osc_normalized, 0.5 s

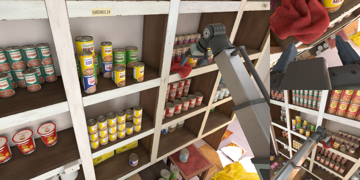R 462 -680 1321, 23 -51 -83, -92 -38 -3, 91. Camera 545 188 1635, 21 -83 -52, -96 -26 3

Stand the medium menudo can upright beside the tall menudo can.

[-0.167, -0.438, 0.117, -0.062, -0.101, -0.196, -0.94]
